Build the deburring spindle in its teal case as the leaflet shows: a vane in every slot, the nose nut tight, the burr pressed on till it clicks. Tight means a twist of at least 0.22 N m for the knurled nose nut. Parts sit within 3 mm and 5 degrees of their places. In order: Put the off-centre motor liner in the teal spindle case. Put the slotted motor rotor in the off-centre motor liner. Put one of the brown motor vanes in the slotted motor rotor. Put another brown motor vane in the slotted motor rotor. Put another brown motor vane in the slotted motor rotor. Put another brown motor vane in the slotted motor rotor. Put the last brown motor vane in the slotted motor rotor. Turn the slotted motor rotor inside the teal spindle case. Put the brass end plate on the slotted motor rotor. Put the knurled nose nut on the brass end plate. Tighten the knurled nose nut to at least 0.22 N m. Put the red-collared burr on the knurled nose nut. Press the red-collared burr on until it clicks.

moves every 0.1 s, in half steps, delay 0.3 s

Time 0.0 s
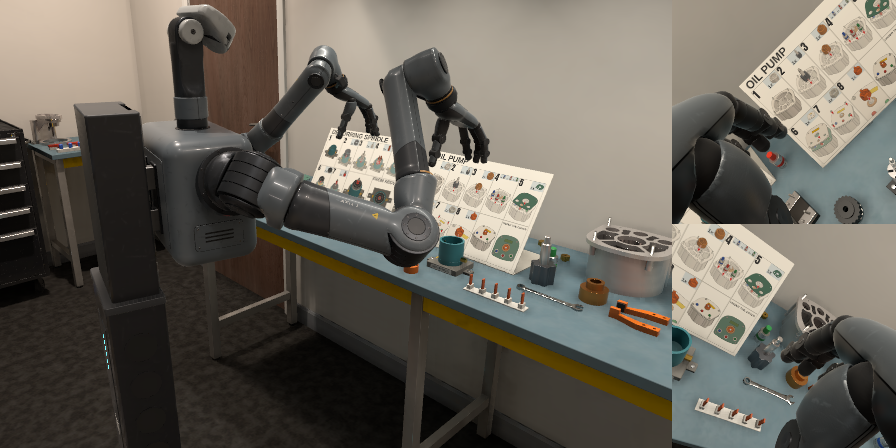C520 R563566535500600500587500550096t517487622i529606624m506607625r482607621e529585466 L513566622501600500414500449096t517513622i529394623m506393625r482393621e431582631

hold
R500496500 L500496500
R500484500e500486500 L500484500e500486500
R500470500e498470499 L500470500e500470500
R498456499e500458500 L498456499e500458500
R498448499e503452503 L498448499e503452500
R500448500e502452504 L498448499e504452501
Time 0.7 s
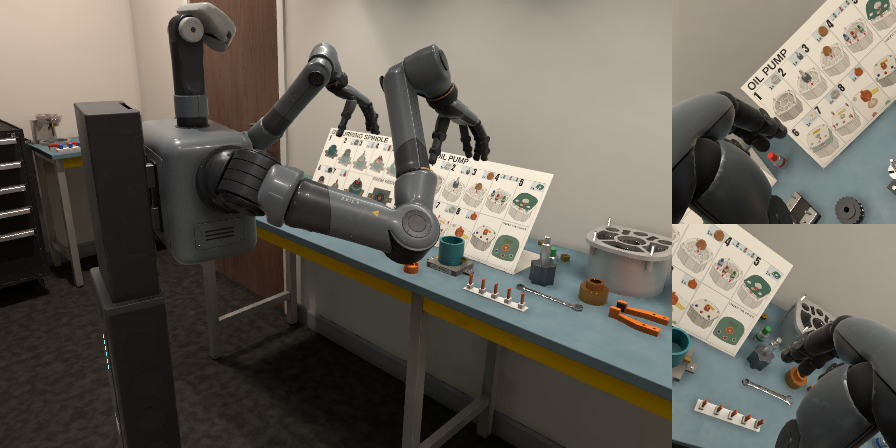C520 R563563536500600500587501550096t517487622i529606624m506607625r482607621e529584466 L513563623501600500414500449096t517513622i529394623m506393625r482393621e431581631

R500456500e502456501 L500456500e500456500
R500460500e500460500 L500460500e500460500
R500460500e500460500 L500462500e500462500
R498460499e500462500 L500462500e500462500
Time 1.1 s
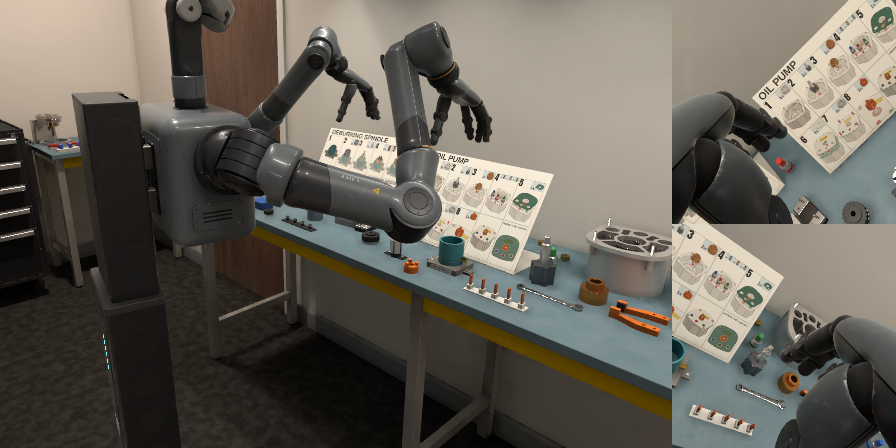C520 R563553535500600500587500550096t517487622i529606624m506607625r482607621e530574466 L513553622501600500414500449096t517513622i529394623m506393625r482393621e432571631

R498462499e498462499 L500462500e500462500
R500462500e498460499 L500460500e500460500
R499460502e500458500 L500458500e497458500
R500462500e498460499 L500462500e497460500
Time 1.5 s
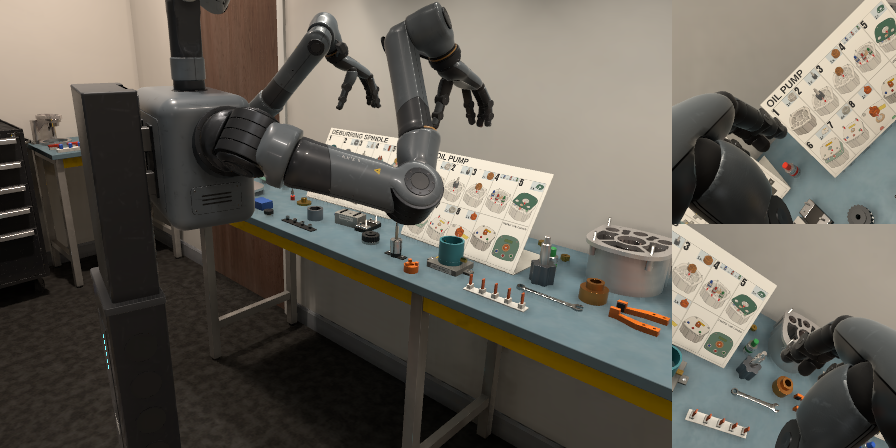C520 R563544535500600500587500550096t517487622i529606624m506607625r482607621e530566466 L513544622501600500414500449096t517513622i529394623m506393625r482393621e432563631

R500472500e497468495 L498472499e494468501
R500486500 L498486499
hold
hold
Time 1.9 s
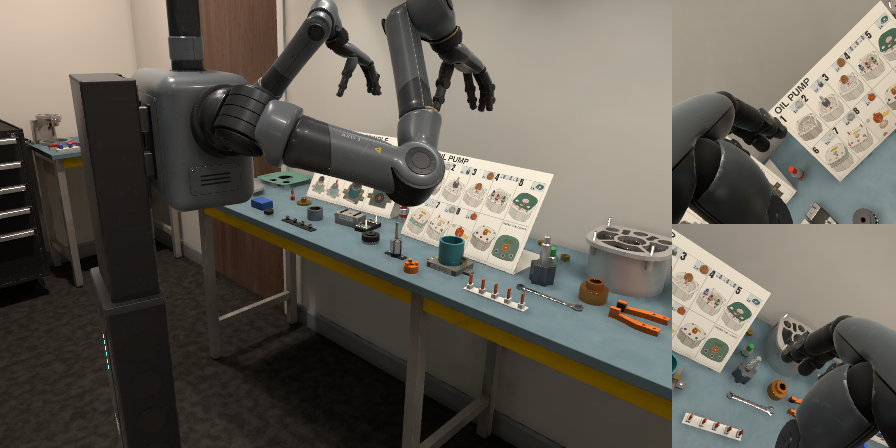C520 R563536535500600500587500550096t517487622i529606624m506607625r482607621e529557466 L513536622501600500414500449096t517513622i529394623m506393625r482393621e432554631

hold
hold
hold
B505500503
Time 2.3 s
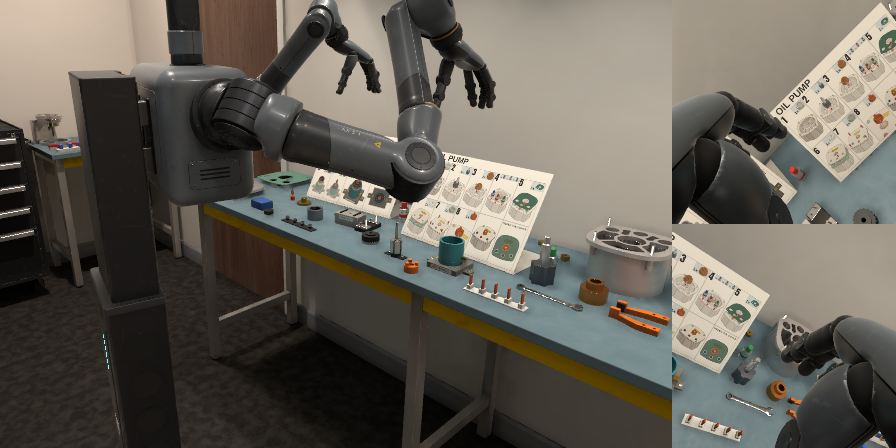C520 R563535535500600500587500550096t517487622i529606623m506607625r482607621e529555466 L513535622501600500414500449096t517513622i529394623m506393625r482393621e431552631

L500500500 B515500509
B528500517
B540501525
R511506512 L511508512 B549501530
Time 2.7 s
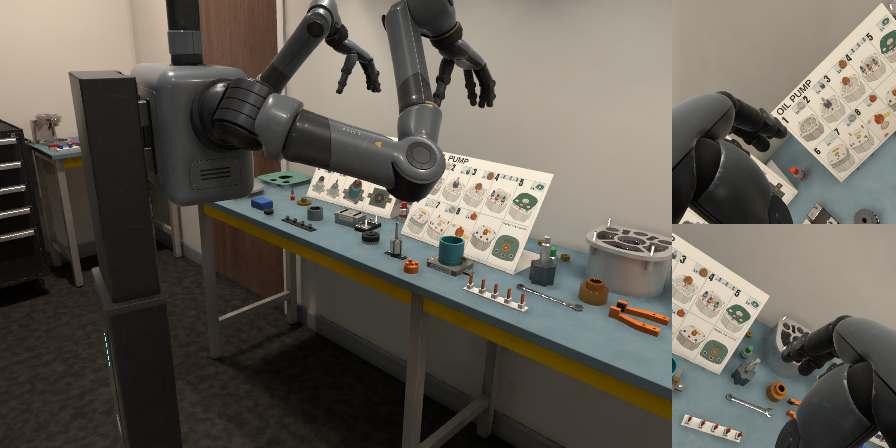C520 R564534536500600500587500550096t517487622i529606624m506607625r482607621e530555466 L513534623501600500414501449096t517513622i529394623m506393625r482393621e431552631

B555502533
L499500504 B557502534
B556502534
R496498499 B552501529
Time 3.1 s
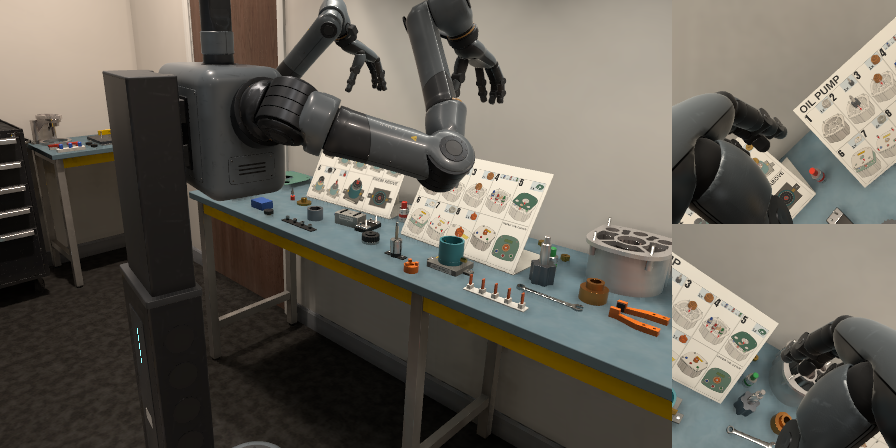C520 R577535557500600500583500556096t517487622i529606624m506607625r482607621e546555482 L520535640501600500418501443096t517513622i529394623m506393625r482393621e436552640

L497498497 B546501525
B537501521
B525501515
R494496492 L495496494 B511500506
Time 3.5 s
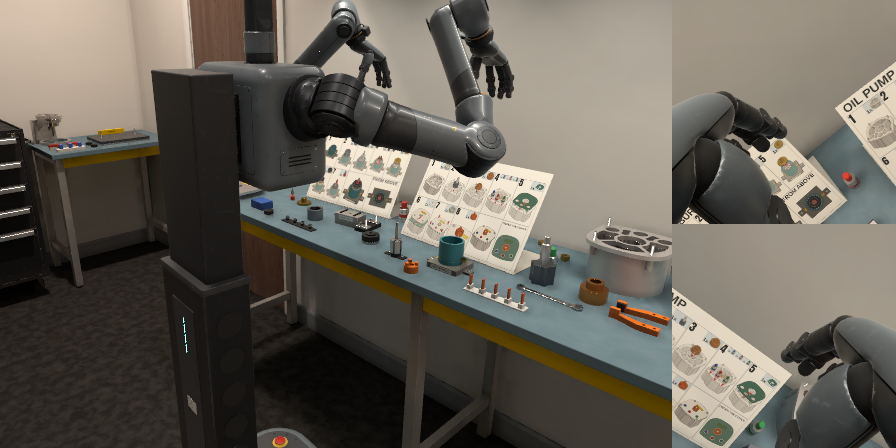C520 R591535586500600499577501564096t517487622i529606623m506607625r482607621e567555508 L526535663501600500424500435096t517513622i529394623m506393625r482393621e443552655

hold
hold
hold
hold
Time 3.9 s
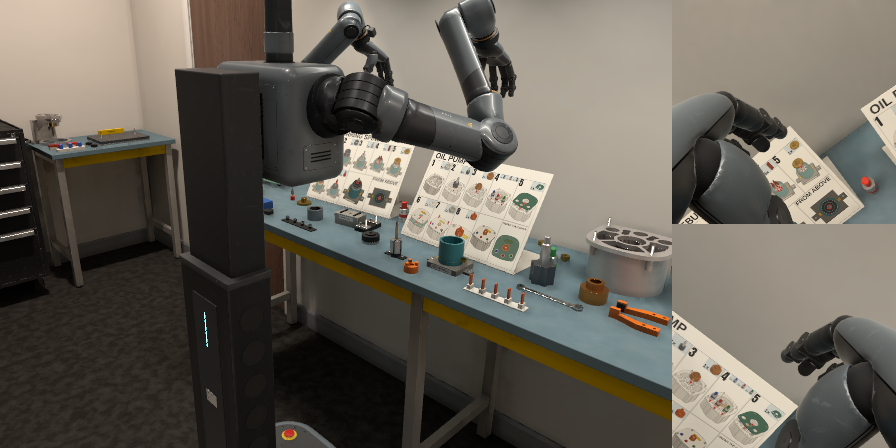C520 R596536598499600499574501567096t517487622i529606623m506607625r482607621e577555522 L529536673500600499427500432096t517513622i529394623m506393625r482393621e446552662

hold
R502502506
hold
hold
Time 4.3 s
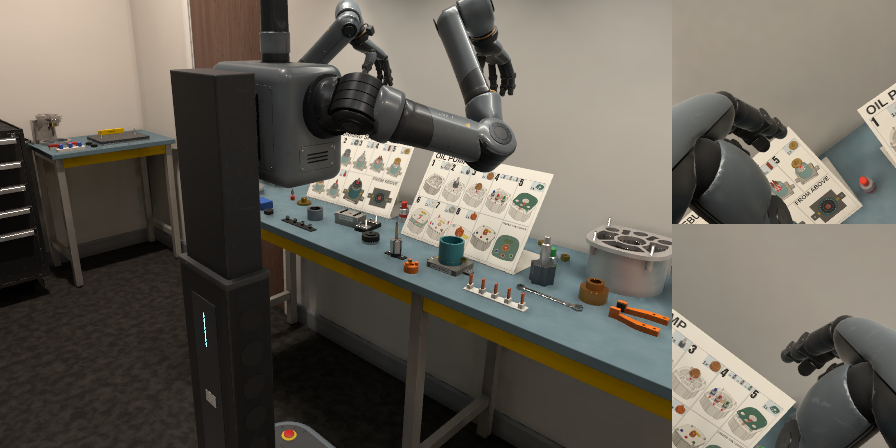C520 R595535596500600500575500567096t517487622i529606623m506607625r482607621e577555521 L528535671501600500426501432096t517513622i529394623m506393625r482393621e446552662

hold
hold
hold
Lr501516502
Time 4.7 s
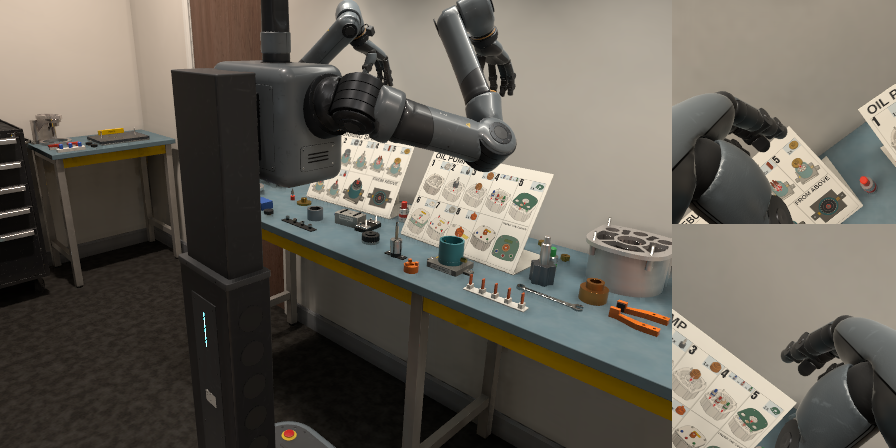C520 R595535596500600500574500567096t517487622i529606623m506607625r482607621e577555521 L528535671501600500426501432096t517513622i529394623m506393625r482393621e446552662

Lr504543493
Lr505562466
Lr503547449
Lr501522459
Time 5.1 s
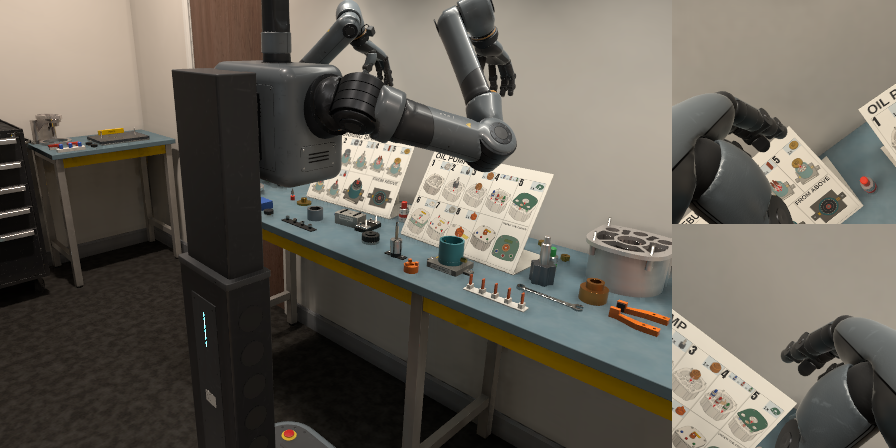C520 R595535597500600500574501567096t517487622i529606623m506607625r482607621e577555521 L528535671501600500427500432096t517513622i529394623m506393625r483403622e446552662

hold
Lr500501493
Rt500501501i500499501m500498500r500498500 Lt500499501i500501501m500502500r500500495
R501502489t500507502i499493501m500493500r501493500e503496482 L494492502500502500500t500493502i499507501m500507500r500499496e488490504
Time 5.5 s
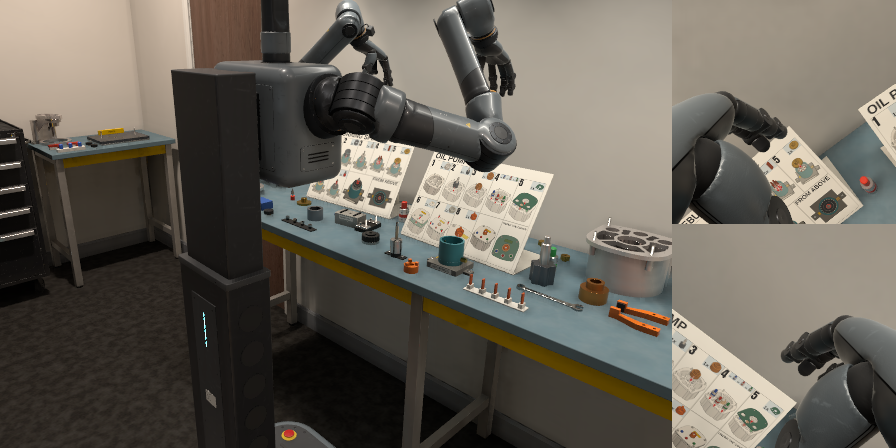C520 R595535596500600500574500567096t517487622i529606623m506607625r482607621e577555521 L528535671501600500427500432096t517513622i529394623m506393625r487460573e446552662

R503506475t500511501i499489501m500488500r501488500e507492458 L482486507500506500500t500489502i499511501m500512500e469476510
R504512448t500514501i499486500m500488500r501488500e507490422 L460484517500514500500t500490501i499507500m500512500e432468514
R505518421t500513500i499488500m500488500r501488500e500484386 L433488529500524500500t500495500i500505500m500505500e396464512
R505522398t500512500i499488500m500488500r501488500e487476351 L409492537500534500500t500497500i500504500m500504500e369464501
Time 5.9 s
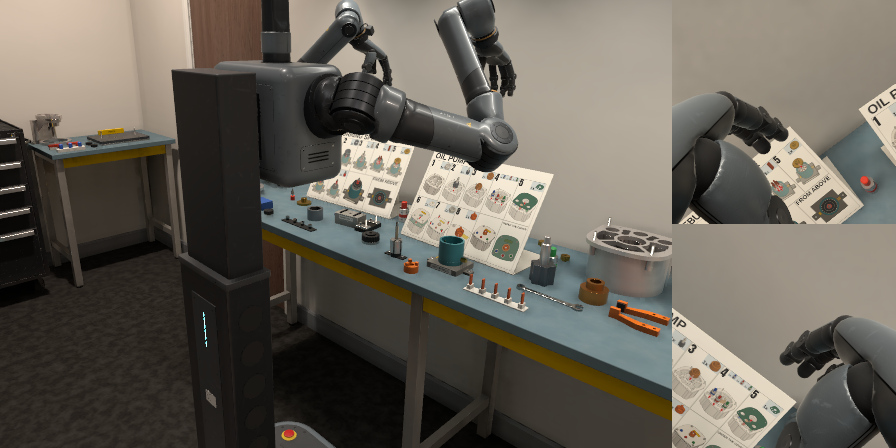C520 R596535595500600500574501567094t517491623i529601625m506602625r482602621e577555520 L527534672501600500426500433094t517509623i529399625m506398625r487460567e445551662

R506526384t500513500i499487500m500488500r501488500e468466333 L398496542499542498500t500499500i500502500m500501500e378482486
R507528381t500513500i499488500m500488500r501488500e448478347 L406500540499542498500t500489501i500506501m500506500r500500498
R509528384t500511500i499488500m500488500r501488500 L422508535498538501500t500498500i500501500m500501500r500501500
R513530386t500509500i499488500m500488500r501488500 L438526532500538503500t500493501i500504501m500504500r500500499
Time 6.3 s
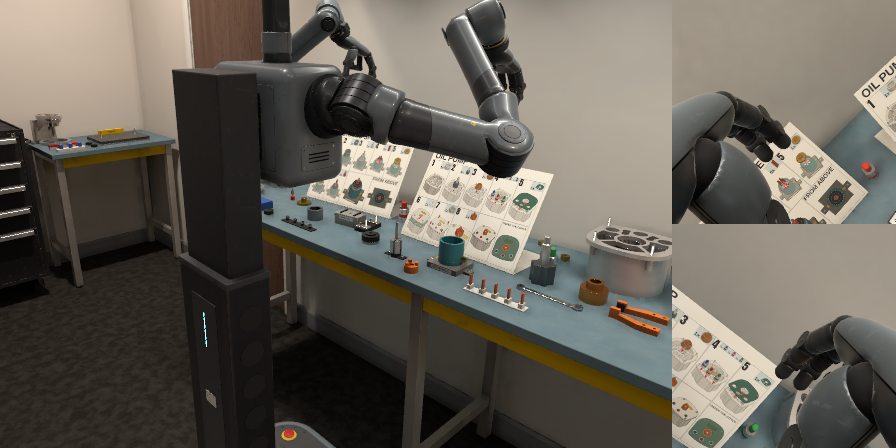C520 R598540577500600500574500567061t517508624i527584625m506586625r484586621e577551496 L512532678500600500414501449077t517501624i528407625m506407625r487460567e425544664

R516532384t500509500i499488500m500488500r501488500e433552433 L447544530498540501500t500503499i500498500m500498500r500500501
R515530382t500509500i500495500m500489500r500495500e428548437 L452564526498546501500
R511528380t500509500i500496500m500495500r501494500e425542442 L452578521501550502500
R510528379t500504500i500498500m500497500e425540452 L457594517501558502500t500502500
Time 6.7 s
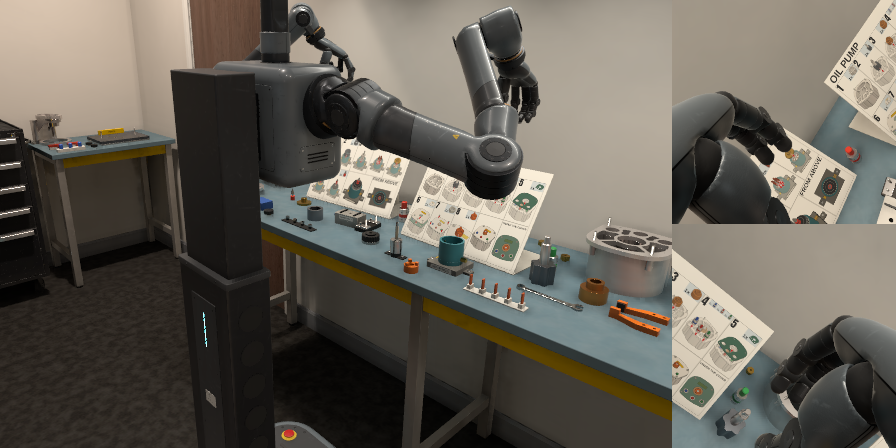C520 R599546552500600501574499567032t517521624i525569625m506571625r485571621e565555470 L496536685501600500403501477068t517495624i527410625m506410625r487460566e410548660

R513528379t500501500i500499500e424530454 L466606515498566501500e483530483
R514530381t500504499i500497499m500497499e428530466 L474616513498570501500e487518487
R515532382t500502500i500499500m500499500e432528473 L479622512500570500500e489504493
R513530389t500501500e436512472 L484624508500568500500e499500498
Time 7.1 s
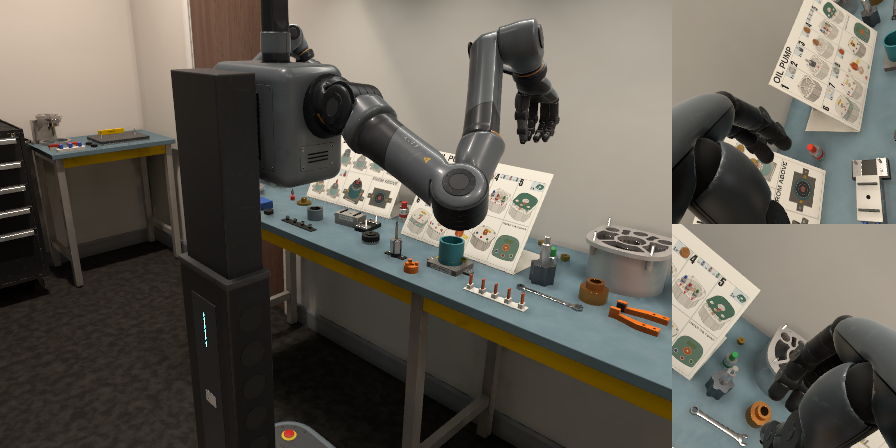C520 R602552527501600501574499567017t517530624i525563625m506564625r486563621e549564457 L486554689501600500402501517074t517498624i528408625m506408625r487460567e406558655

R509526400e447508479 L485624507501568502500e507494505
R506518425 L488624504502564499500e519502508
R506512454 L493624503502560499500e526504510
R504506479 L495622504500552500500e533514506
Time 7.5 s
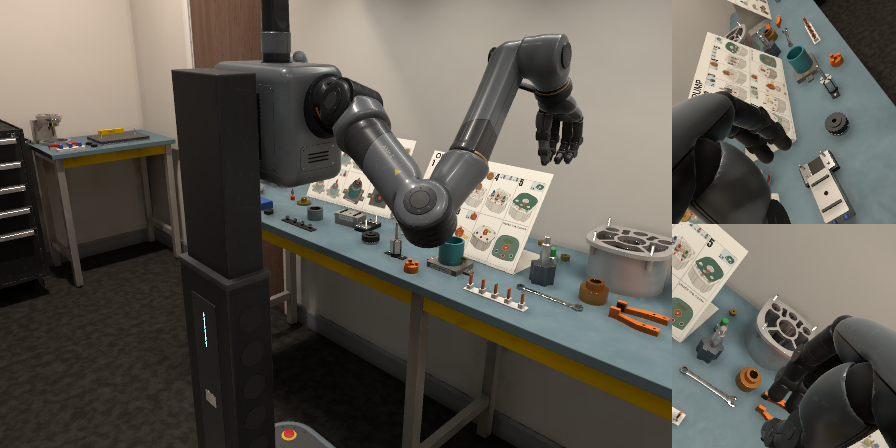C520 R604558503500600500574500567014t517531624i525562625m506562625r486563621e533570450 L482581692500600499423501564074t517499624i528408625m506408625r487460567e404560654

R502502493 L497616505500544500500
L498598501502534499500
L499578498503524500500
L499554498503514500500
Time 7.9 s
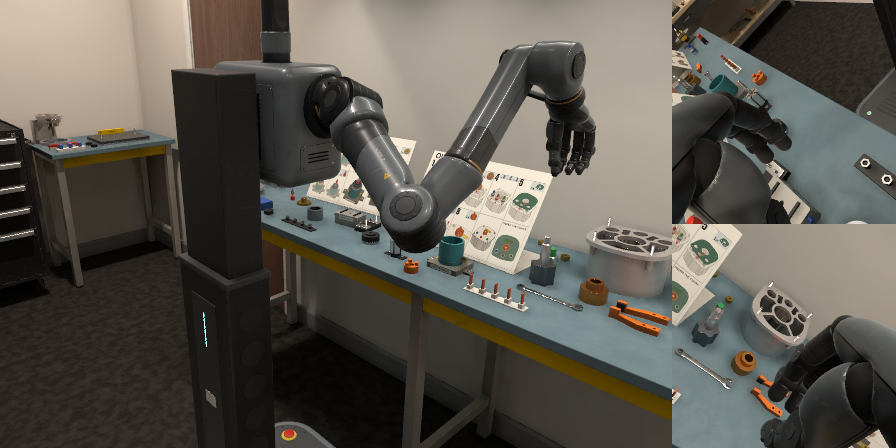C520 R605560494500600500574500567015t517531624i525562625m506562625r486563621e528571449 L480607692500600499456501590074t517498624i528408625m506408625r487460567e409562655

L500538500
L500520500
hold
hold
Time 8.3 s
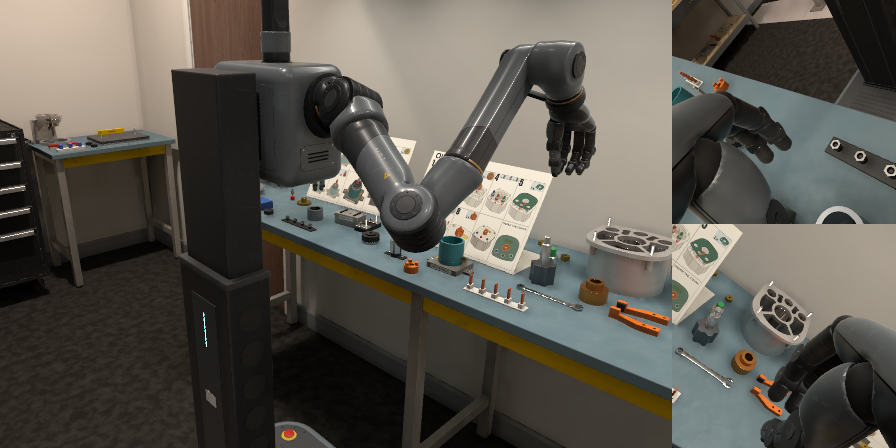C520 R605560494500600500574500567015t517531624i525562625m506562625r486563621e528571449 L480623692500600500471500596074t517498624i528408625m506408625r487460567e416567655

hold
L500512503
L499528508
L501548514
L502560519
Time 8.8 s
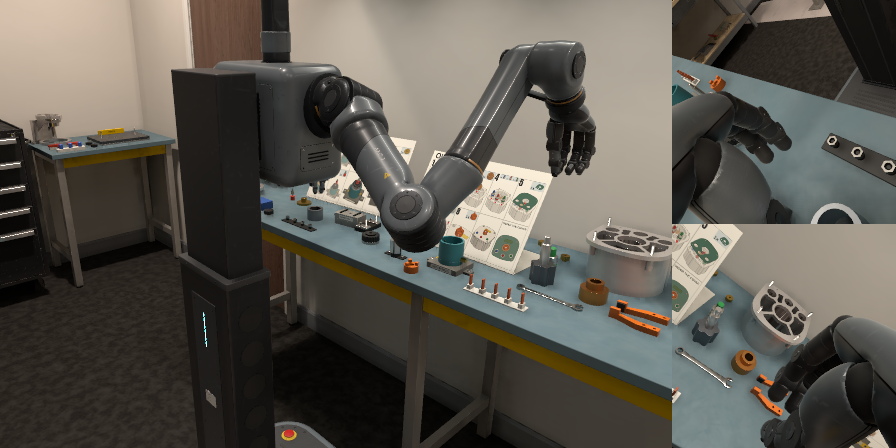C520 R605560494500600500574500567015t517531624i525562625m506562625r486563621e528571449 L480624693500600500471500596074t517498624i528408625m506408625r487460567e416568654

L502568519500498500500
L503566516
L499554508
L498536504
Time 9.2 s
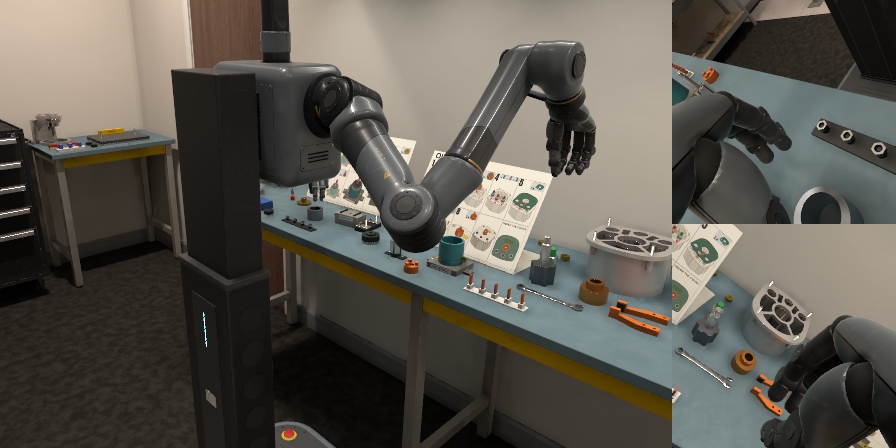C520 R605560494500600500574500567015t517531624i525562625m506562625r486563621e528571449 L480634695500600500471500596074t517498624i528408625m506408625r487460567e421570654

L500518500
hold
hold
hold
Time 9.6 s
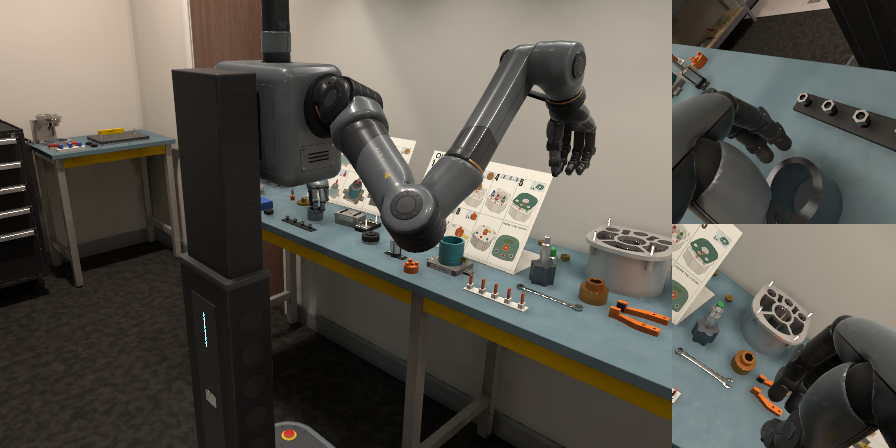C520 R605560494500600500574500567015t517531624i525562625m506562625r486563621e528571449 L480645698500600500470500595074t517498624i528408625m506408625r487460567e428573654

Lt500498500i500501500m500503500
Lt500496500i500503500m500505500
Lm500505500
Lt500496500i500503500m500505500
Lt500496500i500503500m500505500
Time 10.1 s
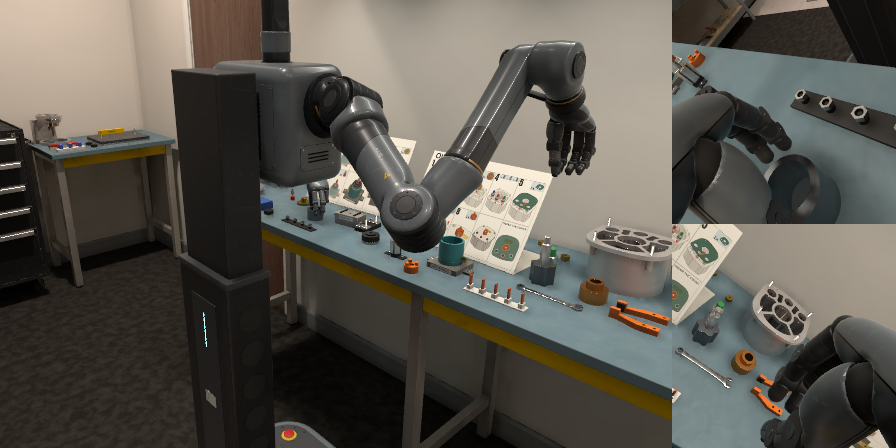C520 R605560494500600500574500567015t517531624i525562625m506562625r486563621e528571449 L480646697500600500470500595073t517498624i528408625m506409625r487460567e428573653

Lt500496500i500503500m500505500
Lt500496500i500503500m500505500
Lt500496500i500504500m500505500
Lt500496500m500505500
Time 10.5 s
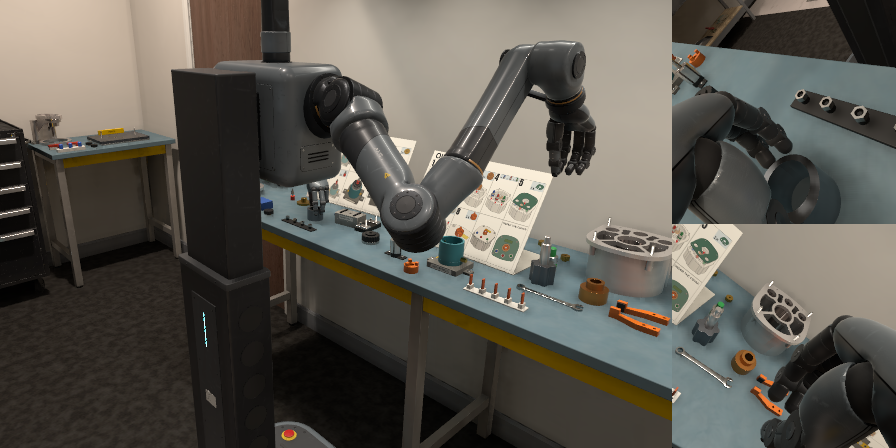C520 R605560494500600500574500567015t517531624i525562625m506562625r486563621e528571449 L480646697500600500470500595063t517493624i527412625m506415625r487460567e428573653

Lt500501500i500504500m500501500
Li500504500
Li500504500
Li500505500
Lt500495500i500503500m500503500
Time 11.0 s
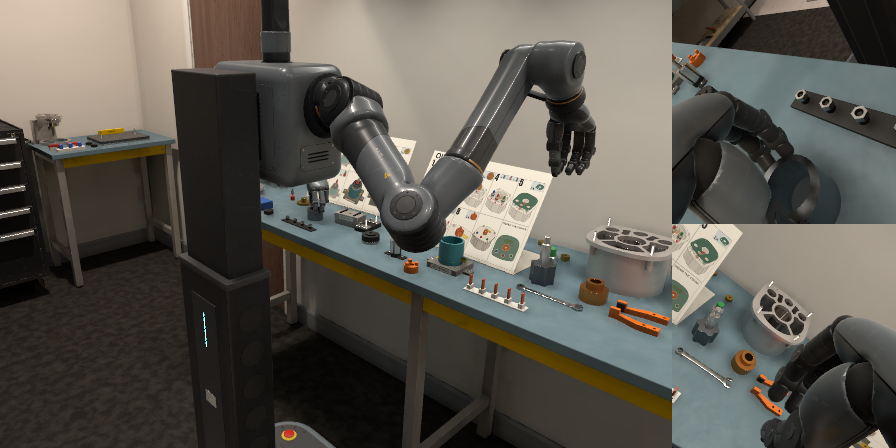C520 R605560494500600500574500567015t517531624i525562625m506562625r486563621e528571449 L480646697500600500470500595055t517491624i527419625m506420625r487460567e428573653

Lt501482498i499508499m500509498r500500498
Lt502470495i499514497m500514496r500500497
L498498501t502467493i499516497m500515495
L500484500t502466492i499518496m500518495r500500497
L500470500r500500497
L500462500t503466493
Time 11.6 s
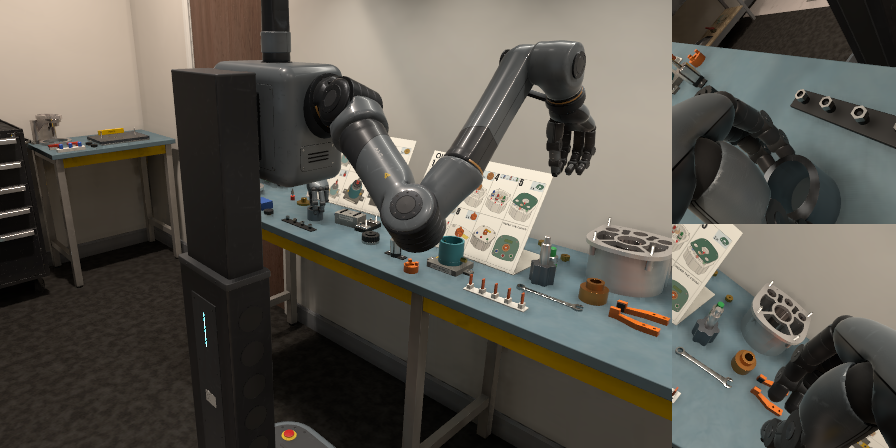C520 R605560494500600500574500567015t517531624i525562625m506562625r486563621e528571449 L480646697500600500470500595051t517488624i526421625m506422624r487460564e428573653

L500462500r500500497
L500474500
hold
Lt505465492i499517497r500499498
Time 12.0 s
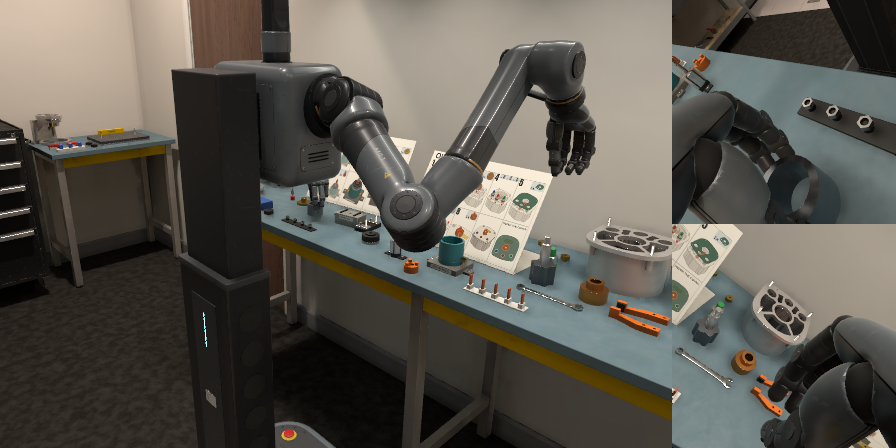C520 R605560494500600500574500567015t517531624i525562625m506562625r486563621e528571449 L480641698500600500470500595050t516488624i526422624m506422624r487460561e426572654

hold
L502494499
L500482497r500499499
L502464496500496500500
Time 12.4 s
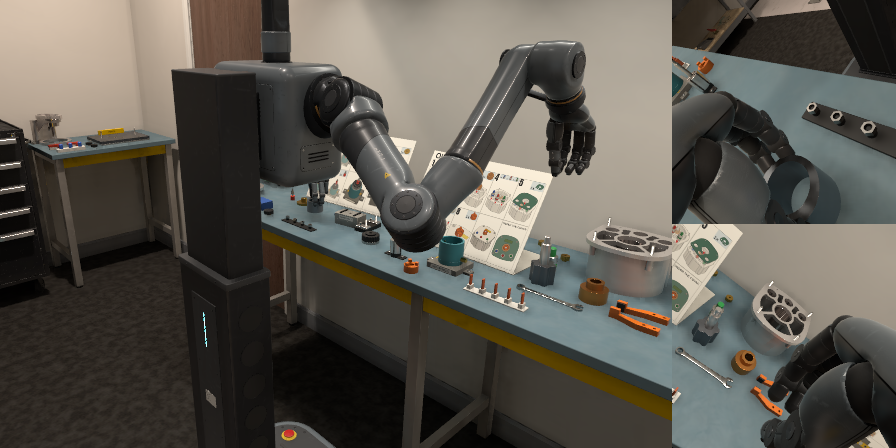C520 R605560494500600500574500567015t517531624i525562625m506562625r486563621e528571449 L480639698500600500470500595050t516489624i526422624m506422624r487459558e425571654

L510440490500492500500
L518422481500488500500e467480506
L531416465500486500500
L543422452500484500500
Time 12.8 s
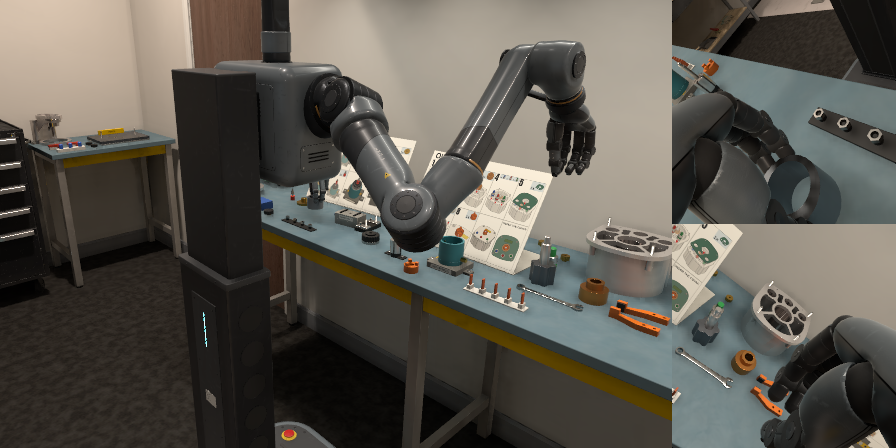C520 R605560494500600500574500567015t517531624i525562625m506562625r486563621e528571449 L481634697500600500468500595050t517489624i526422624m506422624r487458557e423571654

L559434437500480500500
L570446425498476501500
L581458416497474500500
L586468409499472498500
